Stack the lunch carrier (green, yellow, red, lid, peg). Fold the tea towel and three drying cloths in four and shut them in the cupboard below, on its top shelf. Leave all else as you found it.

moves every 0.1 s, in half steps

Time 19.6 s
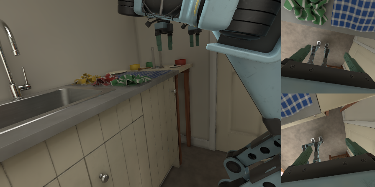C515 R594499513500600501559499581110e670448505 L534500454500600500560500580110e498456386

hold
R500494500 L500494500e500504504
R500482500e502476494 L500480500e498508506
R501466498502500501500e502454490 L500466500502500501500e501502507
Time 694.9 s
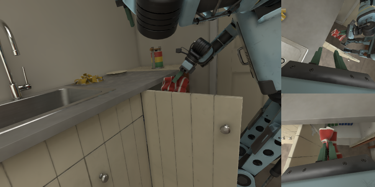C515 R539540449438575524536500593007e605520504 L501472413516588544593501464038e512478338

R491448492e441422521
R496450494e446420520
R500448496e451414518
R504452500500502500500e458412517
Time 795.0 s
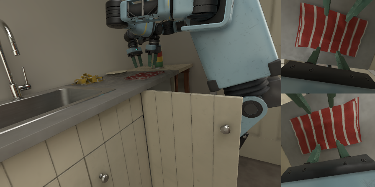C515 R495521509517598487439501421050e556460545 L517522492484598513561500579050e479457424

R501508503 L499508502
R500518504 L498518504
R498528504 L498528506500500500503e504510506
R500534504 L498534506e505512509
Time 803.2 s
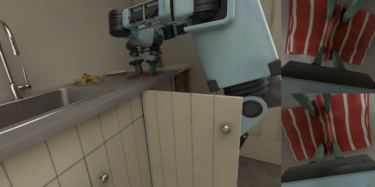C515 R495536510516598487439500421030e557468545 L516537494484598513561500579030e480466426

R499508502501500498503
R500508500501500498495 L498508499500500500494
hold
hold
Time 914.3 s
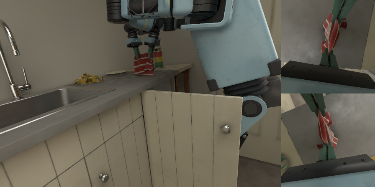C515 R496505512515598489436501423004e559454547 L514509497475595521564500577004e481453425

R513474495499516497500 L505476489501514498500
R523482492501524498500 L507482483502522496500
R529488488502528496500e520484519 L507488479502530496500
R531492487502532496500 L508492477502534496500
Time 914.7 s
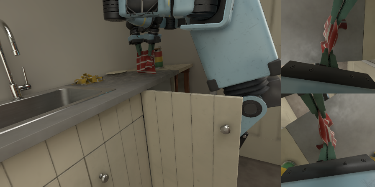C515 R501502511515598486423503436004e562451550 L516506493482595526577498564004e478452419

R533492488502534496500 L508494475502534496500e487498464
R533490488502534496500 L508492475502534496500
R533492490502534494500 L508492475502534496500
R531494487502534494500 L511494474502532496500
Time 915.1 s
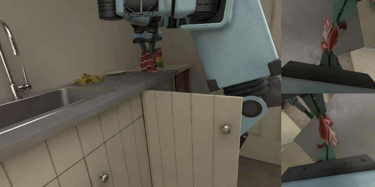C515 R508500508514598484410506458004e567449554 L518504488491595531590495542004e475452411

R531492487502534496500 L508492475502532496500
R531492487502534496500 L508494475502534496500
R531494487502532496500e522484514 L511494474502534496500
R532494486502532496500 L511496474500534496500
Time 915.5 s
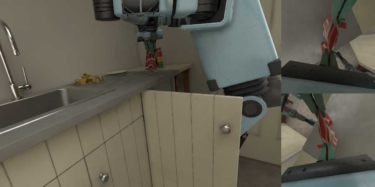C515 R515498505511598483402508482004e572447558 L520502482502594533598492518004e473454403

R536496481501532494500 L512498477500532496500
R538500477499532493500 L514500478500532496500
R537502474498532495500 L514502478498532495500
R538504473498532495500 L514504478499532493500
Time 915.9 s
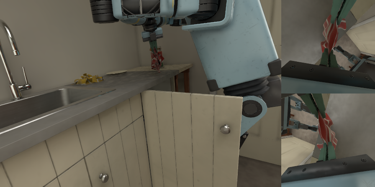C515 R523499500511597479401512506004e576445560 L523502477513594530599488494004e472457398

R539504471499532493500 L514504478499532493500
R539504471499532493500e515486506 L514504478498530495500e498506484
R538502473500532496500 L514504478498530495500
R538502473500530496500 L514504478498532495500
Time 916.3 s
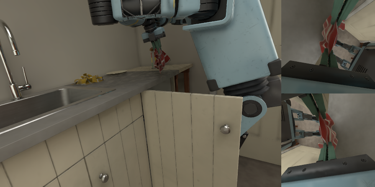C515 R532499494509597477406516529004e580443562 L526503472524594525594483471004e471459394

R538504473499530493500 L514504478498532495500
R535502474499532493500 L514504478498530495500
R534502476498530495500 L514504478500528496500
R532502477497524497500 L510502481500526496500
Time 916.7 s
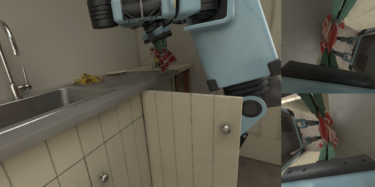C515 R539500488507596474415520549004e582442563 L529504467532593518585480451004e471462392

R522502483499516497500 L507502488500518496500
R509502493499510497500e502490496 L502502494499510497500
Re503492499
R500500500 L500500500
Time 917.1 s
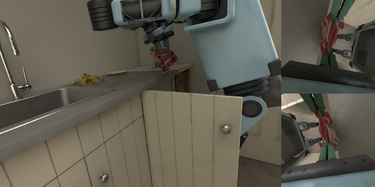C515 R542500487507596473419521554004e583440563 L529504466535592516581478446004e471464392

hold
hold
hold
hold
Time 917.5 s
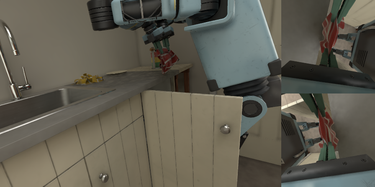C515 R542500487507596473419521554004e583440563 L530504466535592516581478446004e471464392

hold
hold
hold
hold
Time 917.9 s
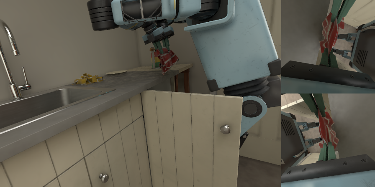C515 R542500487507596473419521554004e583440563 L530504466535592516581478446004e471464392

hold
hold
hold
hold
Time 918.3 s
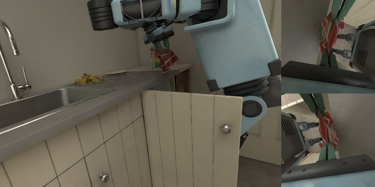C515 R542500487507596473419521554004e583440563 L530504466535592516581478446004e471464392

hold
hold
hold
hold
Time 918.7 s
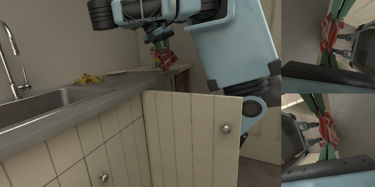C515 R542500487507596473419521554004e583440563 L530504466535592516581478446004e471464392

hold
hold
hold
hold
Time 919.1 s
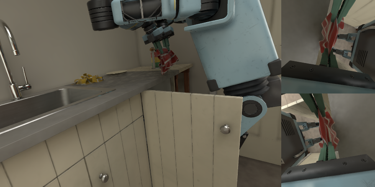C515 R542500487507596473419521554004e583440563 L530504466535592516581478446004e471464392

hold
hold
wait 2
R503500497 L503500497
R506502496499500497500 L507502494499500497500
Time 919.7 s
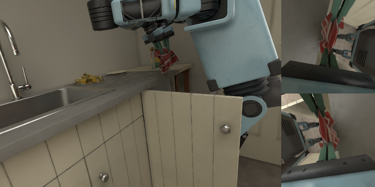C515 R542500486507596472419521554004e583440563 L530504466535592516581478446004e471464392

R512504492498500495500 L511504489496500494500
R516508487495502491500 L516508487495500491500
R520514484493502491500 L520514484493500491500
R520518484493500491500 L520520484493500491500
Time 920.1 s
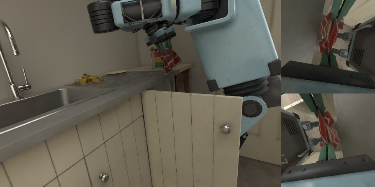C515 R545502484512594469420527554004e583442564 L533506463540591512580472447004e471466391

R514528488495500491500 L515528489494500493500e500514496
R507536494496500494500 L509536493496500494500e502516496
R505544498497500497500 L503542497
R503546499499500497500 L501546498497500497500
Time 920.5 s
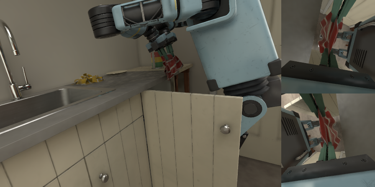C515 R547511482517593466422533552004e581447564 L535515462544589510579467448004e471470390

R500546500499500497500 L501546498
R500546500497500497500 L500546500499500497500
R499544502e494524499 L497544501499500497500
R496540505499500497500e494520499 L494540504497500497500
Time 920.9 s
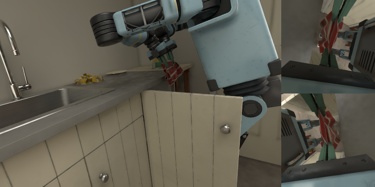C515 R547521483519592465422535552004e579454564 L535525462546588508578464448004e472476390

R490530509498500495500e496520500 L490528509498500495500
R484520513496500494500e497518501 L484520513496500494500
R478512517496500494500 L478512517496500494500
R476510520496500494500 L477510518494500493500
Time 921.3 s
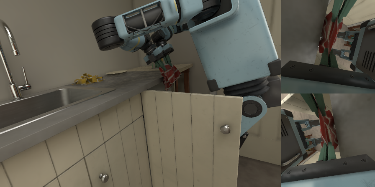C515 R543525486523590463424541551004e578458564 L531529465550586506576459450004e473480390

R476508520496502494500 L477506518496500494500
R474508519496502494500 L477506518496500494500
R474508519496500494500 L475506518496500494500
R474508519496500494500 L474506519496500494500
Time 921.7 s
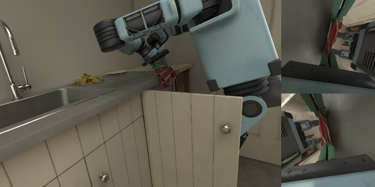C515 R537527490527587460426546550004e577461564 L526530469554584503574454451004e473481393

R474506519 L474506521498500495500
R474504521499500497500e492502494 L474506521e501496518
R473504523499500497500e492500494 L474504521499500497500
R471504522e490504493 L471502522
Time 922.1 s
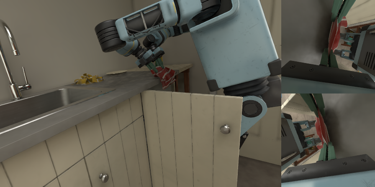C515 R532528495529586458427548549004e576462563 L520532473556583502573452452004e473481396

R471504522498500499500e490506493 L471504522498500499500
R471504522498500499500 L471502522498500499500
R473504523499500497500 L471502522
R471504522 L473504523
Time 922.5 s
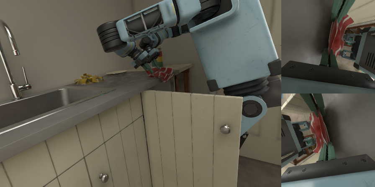C515 R525529500530585457428550548004e574464561 L514532478557582501572451452004e474482400

R471504522 L473504523499500497500
R471504522 L471502522
R474504521 L472504521
R474504521 L474504521
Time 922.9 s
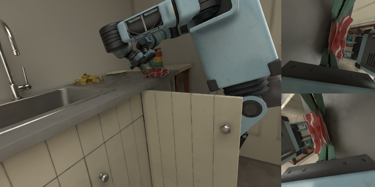C515 R519529504530585457428550548004e571466559 L507533483558582501572450452004e475482405

R474504521 L474504521
R474506521e484500487 L474504521
R474506521 L474504521
R472504521 L472506521
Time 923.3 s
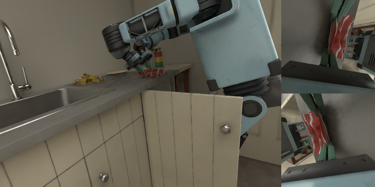C515 R513530509530585457428550548004e568466557 L502534488558582501572450452004e476482410

R475504518 L475506518
R480504517 L480504516
R486502512 L486502512
R492502508 L491500507
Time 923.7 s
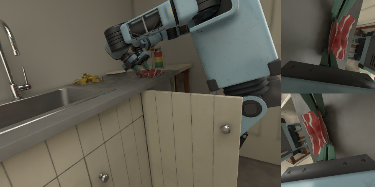C515 R509531512530585457428550548004e565468554 L498535491558582501572450452004e478482414

L497500503
hold
hold
R500500500
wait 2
R500500500499500497510 L499498502500500500510
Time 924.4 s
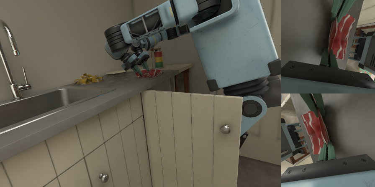C515 R509531512530585457428550548004e565468554 L497535491557582501572450452004e478482415

R497500501499500497505 L497498501500500500505
R497500501500500500508 L497496503500500500509
L497496503
R499498502500500500511 L497496503500500500516
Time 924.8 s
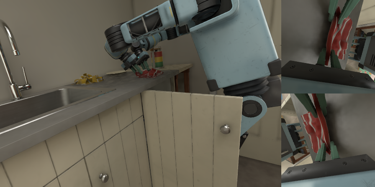C515 R508531512531585457428550548016e565468553 L497534492557582501572450452016e478482415

R497498503 L497498503
R494500504 L494498504
R489502506 L488498508
R485502509 L485498511e504490517
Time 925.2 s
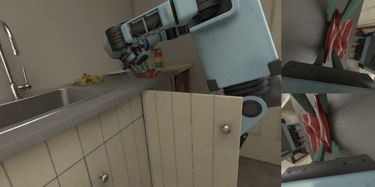C515 R507531514531585457428551548024e564468552 L495534493558582501572450452024e478482417

R485502511 L484500513
R484502513 L482500512
R482502512 L482500512
R482502512 L481500514
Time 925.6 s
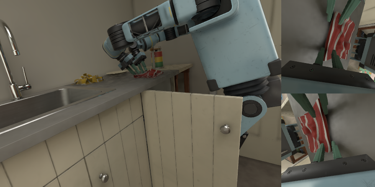C515 R503531516531585457428551548024e561469550 L491534496558582501572450452024e480480421

R482502512501500503500 L481500514
R484502513503500503500 L482500512501500503500
R485500511 L483500510
R485500509501500503500 L485500511503500503500
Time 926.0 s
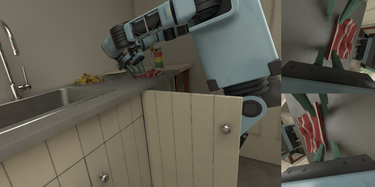C515 R499532519529586458428549549024e559470547 L487534498557582501573451452024e482480425

R485498511503500503500e492490492 L485496511503500503500
R486492513504500506503 L483490510504500506503
R486478513506500511500 L482478507506500511500
R490468513509500515506 L482466506509500515506
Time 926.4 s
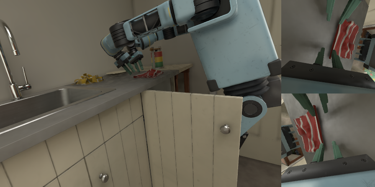C515 R496529521524589461425542550030e558467547 L483530500551586504575458450024e481478426

R492464514511500515500 L482460501511500515500e482468475
R493466512512500514500 L486464503512500514500
R494476508507500509500 L488474502507500509500
R498488506504500506500 L496486500504500506500
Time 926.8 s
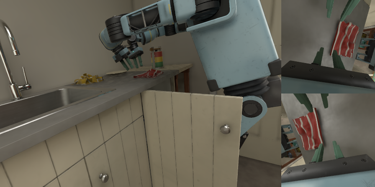C515 R495523523516593467421532553031e562461551 L480524500543590510579468448030e479472421

R498494504 L497494501
hold
hold
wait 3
R501500498500502500500 L499496497
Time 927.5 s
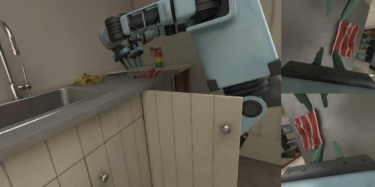C515 R495522524515593468421531553031e562461551 L480523501543590511579469447030e478472420

R503498497501506503503 L497492492501500503500
R508494492504512506500 L492482483505498504500
R512492488508518508503 L489474476508496508500
R514490487509522508500 L486468468509496508500
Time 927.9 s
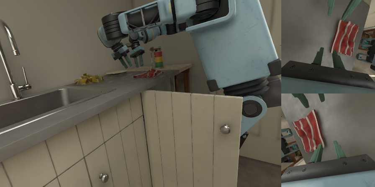C515 R496521522509595469425527560037e566459555 L478520497539591514581473448030e476470415

R515490485509524510504e531470524 L484464465509494508500
R515490485509526510500 L482462466511494509500
R516488483509526510503 L482460466511496509500
R518486484509526510500 L483462464509496508500e491476444
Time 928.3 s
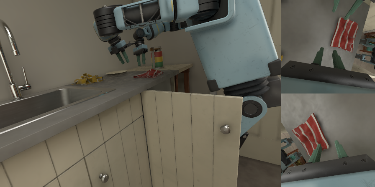C515 R500519519496597476436516575044e573452560 L475511490532592523584483449030e472467401

R517488486509526510503 L484462465509496510500
R517488486509526510500 L484462465511494511500
R517490486509526510504 L483466464509494508500
R515488485509526510500 L482462466509496508500
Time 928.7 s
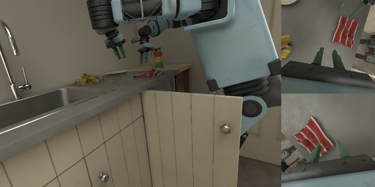C515 R503516516485598483450507586050e577446562 L472504483525592530587493452030e471463389

R513492484508526512500 L486464466508496508500
R514498482506528511500 L490468467507496505500
R512504481503528512505 L494472469
R509508478503528514500e497482492 L496476468503498499500
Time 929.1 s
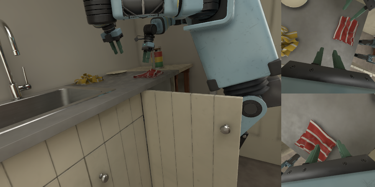C515 R506515512472596494471498596056e579442561 L469496475519591536589500454030e471461380

R509510478501530513503 L497478471503498499500
R510510476500530515500 L498476469503498499500
R509510478502530516504 L498476469
R509510478500530515500 L498478469501498498500
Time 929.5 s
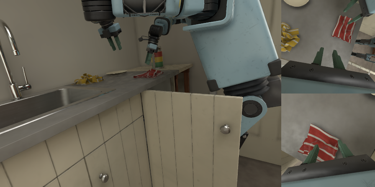C515 R508518507461592502493495600063e577440560 L468491468519591538589500455030e472460373

R509510478501530513500 L497478471503498499500e506488470
R509510478503530514500 L495478470503496499500
R509512478502528516505 L498478469
R511512479500528515500e470510479 L498478469501498498500
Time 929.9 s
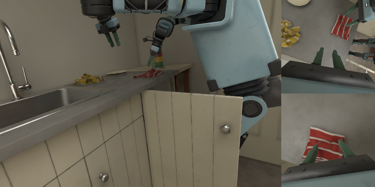C515 R511520502452587513516494599068e572442556 L468486461519590540590500457030e474458367

R511510479500530515503 L497476471503498499500
R511510479502530516500 L497476471503498499500
R511510479503528514504 L498478469501498498500
R509510480501528513500 L497478471501498498500
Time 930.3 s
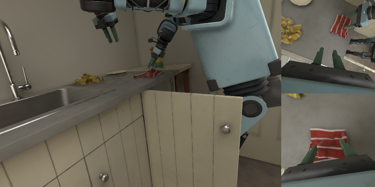C515 R513522498447581523535496594074e564445550 L467482455519589541591500459030e476457361

R507512483501526513500 L498480473503498499500
R501518492502520510500 L497482477
R496524498501516507500e477520477 L498482480500498500500
R493528501502512505500 L497484481
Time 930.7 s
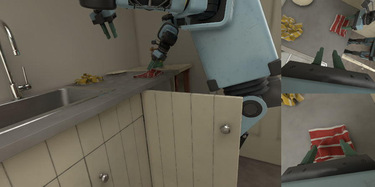C515 R513526495445576534552500585075e558451544 L467477449519588543592500460030e477456357

R492528503503510503500 L496484483
R491526505502510501500 L496486485
R493522506502508501500 L497488488500498500500
R497516503 L499492491
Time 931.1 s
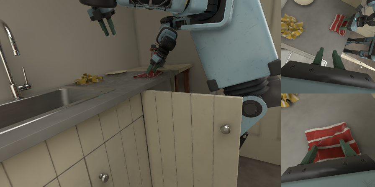C515 R512531496446575539558499581075e555456542 L466473446518588543592500461030e478455355

R497508501499502502500 L500496496
hold
R500502500
L500500500
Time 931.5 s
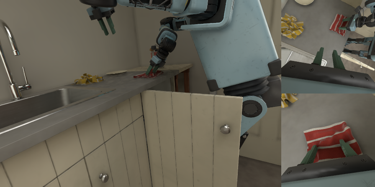C515 R511533496446574539559500581075e555457542 L466473445518588543592500461030e478455355

hold
hold
R500504500
R500506500
R500508500
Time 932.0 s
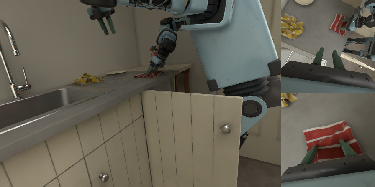C515 R511533496446574539559500581075e555457541 L466473445518588543592500461030e478455354

R500508500
R500508500501500498497
R500508500501500498490
R502510501
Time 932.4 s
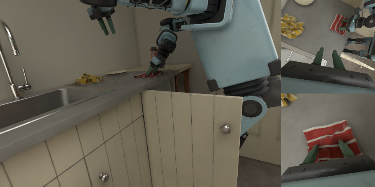C515 R511534496446574539559500581065e554458541 L466473445518588543592500461030e478455354

hold
hold
R501508503502500496490
R501508503502500496490
